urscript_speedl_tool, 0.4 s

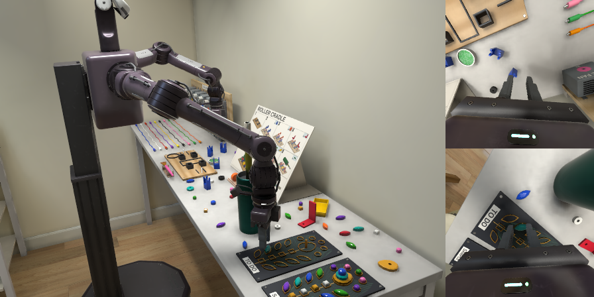R 90 617 921, 0 100 0, 37 0 93, 27. L -55 542 1831, 0 100 0, 5 0 100, 28. Base. Camera 1460, -2 33 94, 100 5 0

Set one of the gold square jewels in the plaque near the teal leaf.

speedl(in_tool([0.183, -0.069, -0.115, 0.00, 0.00, 0.57]), a=5) # right
rq_move(192) # right
speedl(in_tool([0.001, -0.001, -0.001, 0.00, 0.00, 0.00]), a=5) # left
rq_move(190) # left
set_base([0.000, 0.000, 0.000])
